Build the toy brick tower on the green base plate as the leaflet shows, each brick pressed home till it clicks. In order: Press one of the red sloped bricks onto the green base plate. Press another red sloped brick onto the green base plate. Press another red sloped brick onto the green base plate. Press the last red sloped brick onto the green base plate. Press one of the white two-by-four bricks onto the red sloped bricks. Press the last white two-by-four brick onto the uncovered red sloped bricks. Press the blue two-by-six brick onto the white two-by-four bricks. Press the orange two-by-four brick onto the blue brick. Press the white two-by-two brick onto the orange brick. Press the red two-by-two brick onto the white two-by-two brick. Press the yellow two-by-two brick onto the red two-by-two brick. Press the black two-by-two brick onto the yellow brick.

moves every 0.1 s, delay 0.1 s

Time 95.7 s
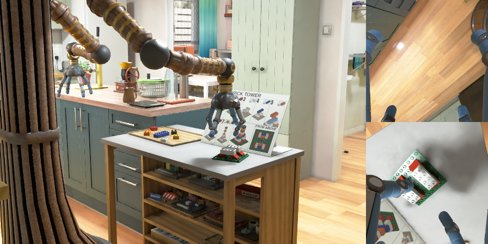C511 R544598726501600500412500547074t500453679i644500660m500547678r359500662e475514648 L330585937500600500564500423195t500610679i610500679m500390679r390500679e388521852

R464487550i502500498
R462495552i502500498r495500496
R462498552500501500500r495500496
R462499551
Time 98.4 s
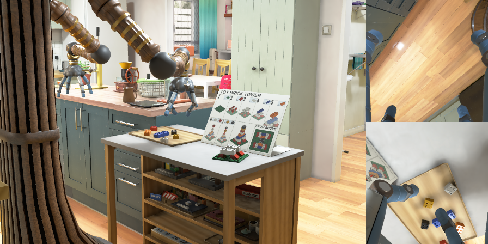C511 R496590794500600500414499551046t500468679i643500660m500534679r355500658e481527690 L330585937500600500564500423195t500610679i610500679m500390679r390500679e388521852

R466495545t500504498i502500498m500495498r500500499
R467501545500501500500t500501500i503500497m500498500r499500499
R467509543i504500496m500499500r498500498
R469517541r497500497e494501542
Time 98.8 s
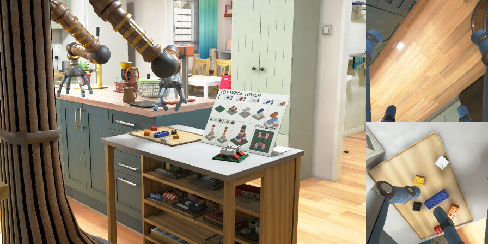C511 R482590814500600499415500553042t500470679i643500661m500531678r357500660e480528710 L330586938500600500564500423195t500610679i610500679m500390679r390500679e388521852

R473529535r496500496e491503535
R479539527501501500500e487506528
R487545517e485509518
R494544508e486509510
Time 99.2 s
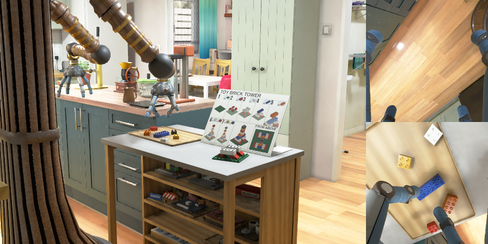C511 R472609827500600498415500553042t500469679i643500661m500531679r357500660e475530723 L330586938500600500564500423195t500610679i610500679m500390679r390500679e388521851

R497534502e490507504
R500521499502501499500e495504501
R501509498e498501500
R500502497
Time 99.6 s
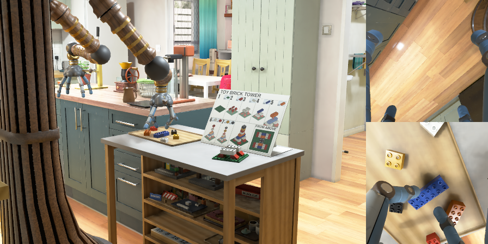C511 R472617828500600500416500554042t500469679i643500661m500531679r357500660e472532724 L330586938500600500564500423195t500610679i610500679m500390679r390500679e388521852

R500500498
hold
R500500499
R499504501500505500500
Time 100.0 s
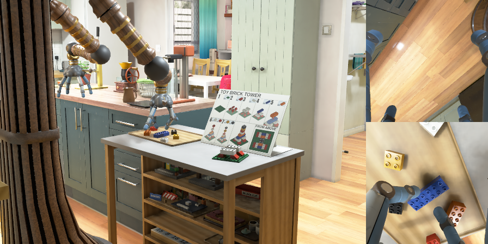C511 R472617828500600500416500554042t500469679i643500661m500531679r357500660e472532724 L330586938500600500564500423195t500610679i610500679m500390679r390500679e388521852

R498510503500509500500
R498514502500507500500
R499516500
R500513499
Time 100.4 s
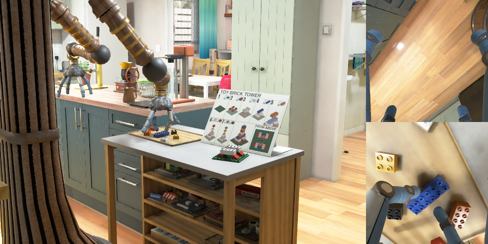C511 R471623829500600499421500562042t500469679i643500661m500531679r357500660e469534726 L330586938500600500564500423195t500610679i610500679m500390679r390500679e388521852

R499508499
R499503498
hold
hold
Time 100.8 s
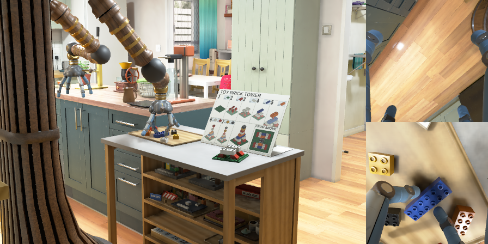C511 R471625829500600500421500562042t500469679i643500661m500531679r357500660e468535726 L330586938500600500564500423195t500610679i610500679m500390679r390500679e388521852

R500499499
Rt500503500i503500497m500498500r497500497
Rt500509500m500492500
Rt500502499m500497499
Rt500508496i501500499m500487494r499500499
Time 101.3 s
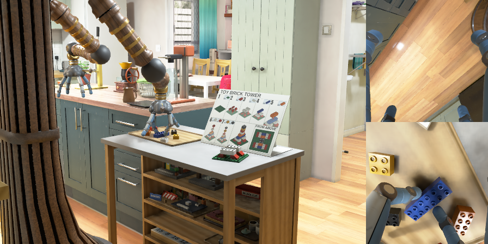C511 R471625829500600500421500562032t500474678i642500661m500526678r358500661e468535727 L330586938500600500564500423195t500610679i610500679m500390679r390500679e388521852

Rt500504500i504500496m500497500r496500496
Rt500500501m500501501r496500496
Rt500504498i503500497m500493497r497500497
Rt500512492i499500500m500480488r501500501
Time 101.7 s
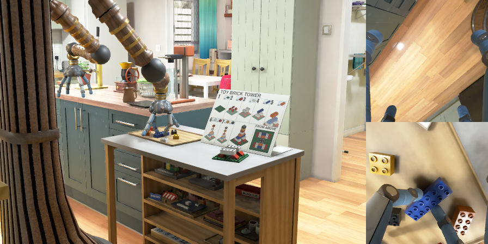C511 R471625829500600500421500562029t500476679i641500662m500525678r359500662e468534726 L330586938500600500564500423195t500610679i610500679m500390679r390500679e388521852

Rt500518489i496500503m500473483r504500504
Ri494500504r507500505
Rt500517490i496500503r507500505
Ri498500502r508500506
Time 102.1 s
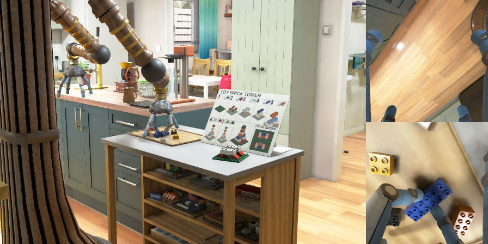C511 R471625829500600500421500562025t500477677i629500671m500522676r367500668e468535727 L330586938500600500564500423195t500610679i610500679m500390679r390500679e388521852

R500498499r508500505
R500492499i500500499
R500483498i499500500r502500501
R503469493i497500502r504500502
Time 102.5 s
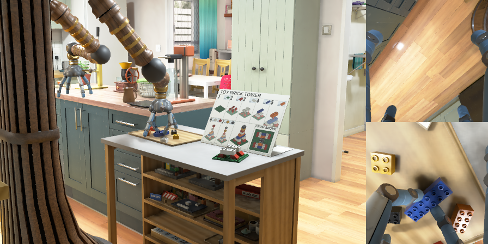C511 R471622829500600500421500561025t500477677i629500671m500522676r374500672e469534726 L330586938500600500564500423195t500610679i610500679m500390679r390500679e388521852

R507458485i493500504r505500503
R515459471500499500500e515495472
R522468457500498500500i496500502r504500502e514496461
R526480448499497501500i497500501
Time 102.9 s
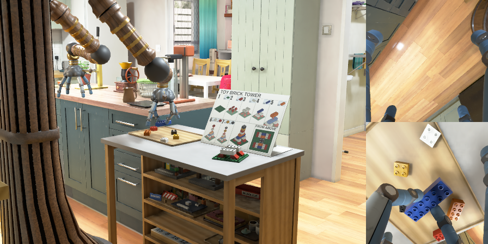C511 R477606818501600501420500560025t500477677i623500674m500522676r378500675e474533712 L330586938500600500564500423195t500610679i610500679m500390679r390500679e388521852

R528490444499497501500i497500501
R529497444i496500502r502500501
R530499444499498500500i496500502r502500501
R531500445499497500500
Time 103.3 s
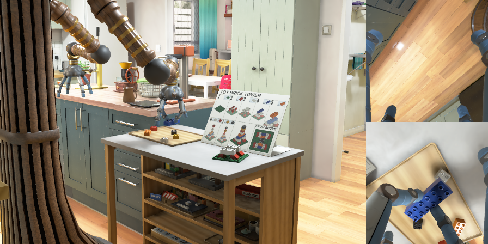C511 R490603794501600501418500557025t500477677i619500676m500522676r381500676e474533690 L330585937500600500564500423195t500610679i610500679m500390679r390500679e388521852

R533500445
R535500447499498501500e505486461
R536500449499497501500i498500500m499475485r501500500
R538500450
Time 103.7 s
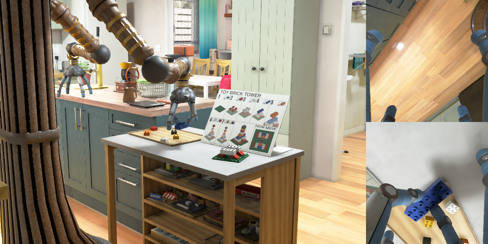C511 R505603772500600501416499554025t500477677i616500677m500522676r382500676e474528671 L330585937500600500564500423195t500610679i610500679m500390679r390500679e388521852

R539500452499498500500
R541499454499498500500r502500501
R542499456499498500500
R544499457500498500500
